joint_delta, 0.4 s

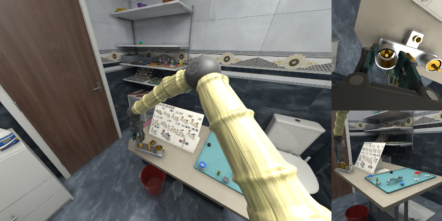R joints 121 -8 42 83 -42 -51 80, 744 201 106, 0 0 -100, -36 -93 0, 51. Torso joints 630. Base. Camera 141 0 702, 86 0 -51, 0 -100 0

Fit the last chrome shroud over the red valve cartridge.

R488493490497498514501491 B500500500
